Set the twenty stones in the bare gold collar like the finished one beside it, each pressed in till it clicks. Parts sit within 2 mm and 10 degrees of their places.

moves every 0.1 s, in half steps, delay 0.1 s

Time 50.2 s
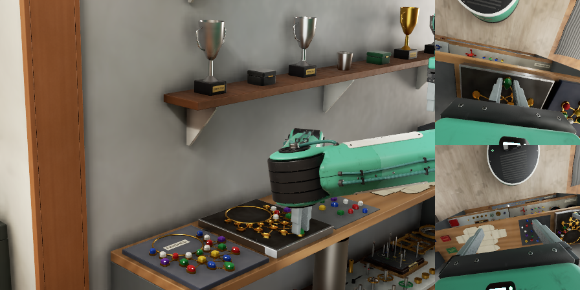C515 R642588670500600500428500431110e714548726 L548658625500600501429500430023e532591533

L502482499
L502482499
L503488500
hold
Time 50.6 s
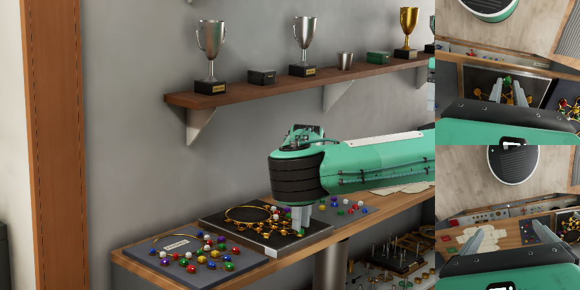C515 R642588670500600500428500431110e714548726 L548655625500600501429500430023e532590533

hold
L502498499500500500477
hold
hold
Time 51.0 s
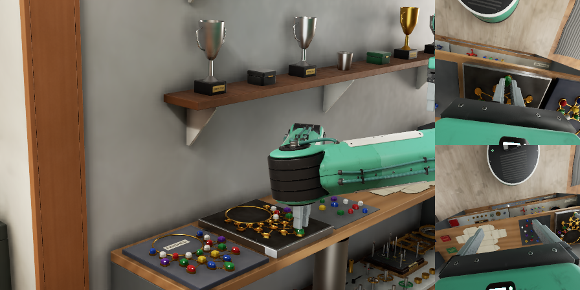C515 R642588670500600500428500431110e714548726 L548654625500600501429500430002e532590533

hold
hold
L502504499
L502510499
L502512499
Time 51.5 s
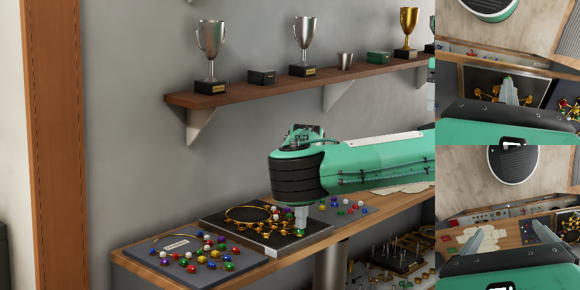C515 R642588670500600500428500431110e714548726 L548655625500600501429500430000e532590533

L502512499
L502516499
L503518500
L503518500
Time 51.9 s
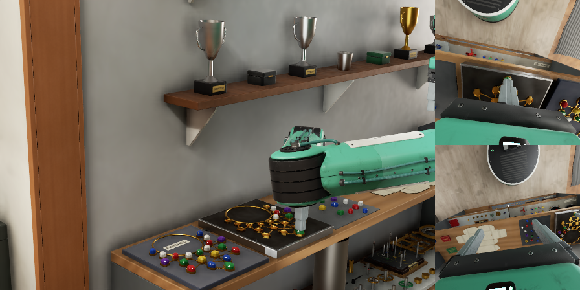C515 R642588670499600500428500431110e714548726 L548656625499600501429500430000e532591533

hold
hold
L502508499
L502498499
L502490499
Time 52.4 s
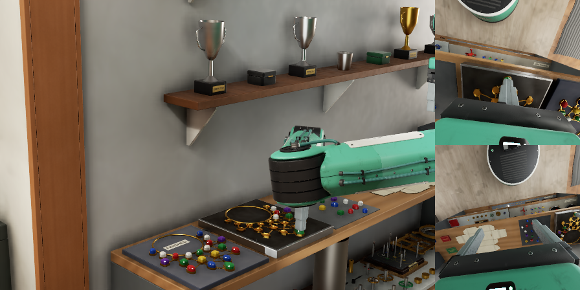C515 R642588670500600500428500431110e714548726 L548656625499600500429500430000e532591533

L504482505500500500523e498488507
L515482526500498500500e496490535
L525488554
L534494579500496500500
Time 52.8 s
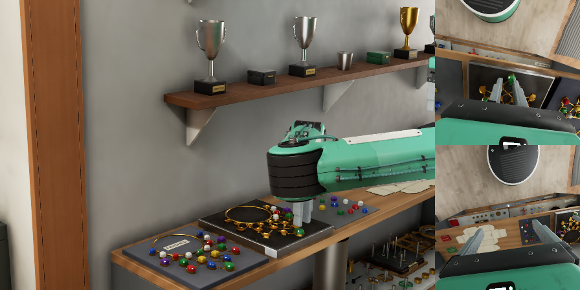C515 R642588670500600500428500431110e714547726 L550653629500600500429500429023e532589536

L540496595
L544498599500496500500
L544498599500494500500e517508610
L542498596e521502602
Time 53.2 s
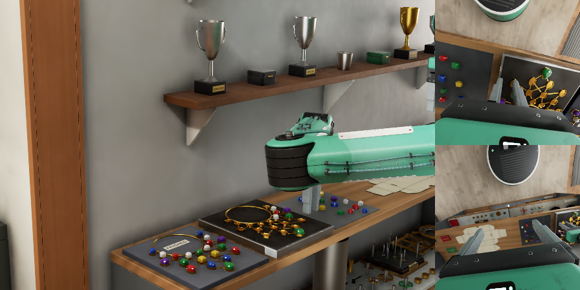C515 R642588670500600500428500431110e714547726 L559653650500600500432500427023e533592557

L542498596503496500500e528504601
L539502593e534508599
L535508584501496502500e536510588
L529510566501496502500e531508569
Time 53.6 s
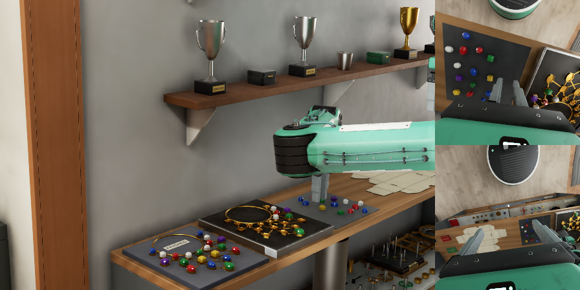C515 R642588670500600500428500431110e714547726 L567654671500600500434500425023e539592579

L521506544
L511502522502498499500
L505500506
hold
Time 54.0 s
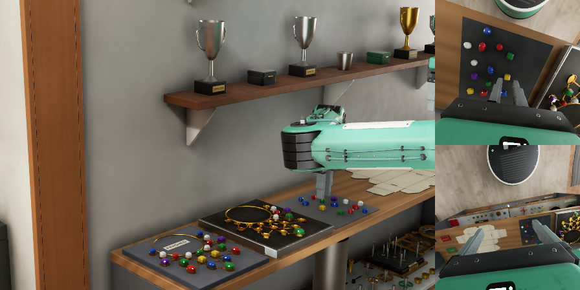C515 R642588670500600500428500431110e714548726 L571655680500600500436500424023e544594590

hold
hold
L499516498
L499534498
L500534497
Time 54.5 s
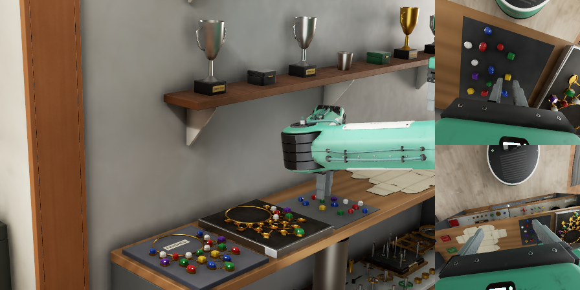C515 R642588670500600500428500431110e714548726 L571657680500600500435500424023e544594590

L502524499
L502514499
L500506497
hold
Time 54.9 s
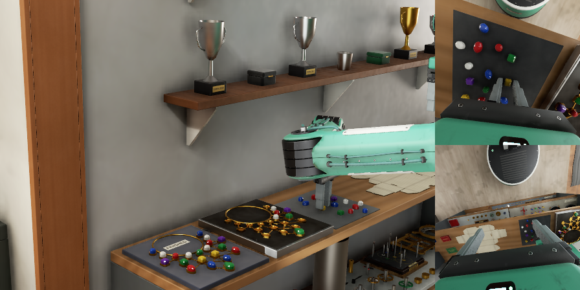C515 R642588670500600500428500431110e714548726 L571663680500600500435500424023e545598591

hold
L502498499500500500477
hold
hold
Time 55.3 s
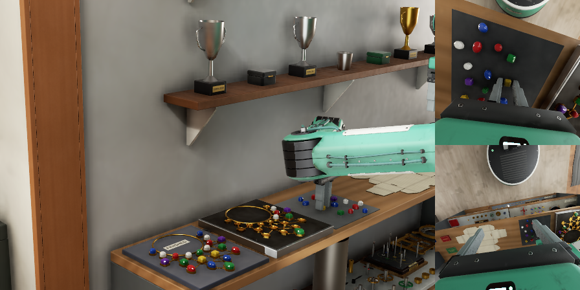C515 R642588670500600500428500431110e714548726 L571663680500600500435500424015e545598590

hold
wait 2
L499484496
L496468491
L487458482501502502500
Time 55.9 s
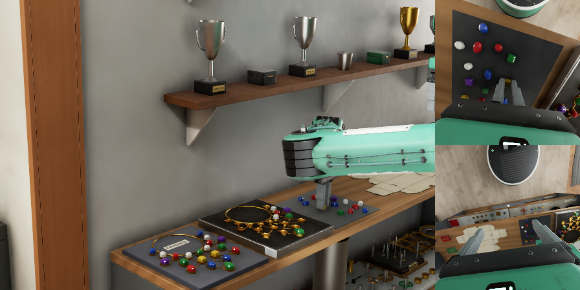C515 R642588670500600500428500431110e714548726 L571662680500600500435500424014e545597590

L479454468500504500500
L463462447500504500500e473478450
L450474433500504500500e469480435
L444488425500504500500e471488427
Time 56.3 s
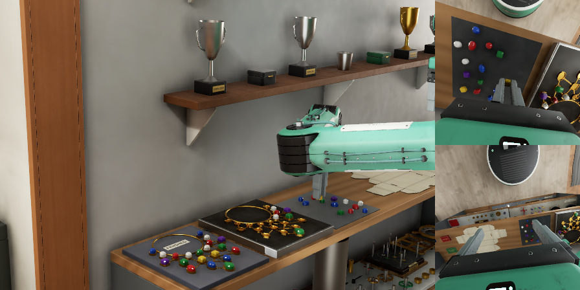C515 R642588670499600500428499431110e714547726 L566653673499600501434500425014e540593583

L444496425499504498500e474494422
L444498425499504498500
L445498426498504501500
L448502427498504501500
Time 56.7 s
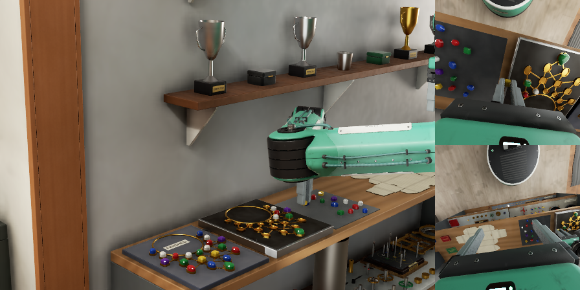C515 R642588670500600500428500431110e714547726 L553652657500600501431501427014e534591565

L453506433500504500500
L465506449
L475504464500502500500
L486500481
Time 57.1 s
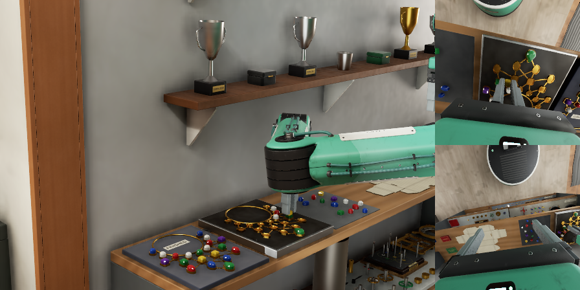C515 R642588670500600500428500431110e714547726 L542653643500600501429501429014e532591550

L495498494498502501500
L500498497
hold
hold
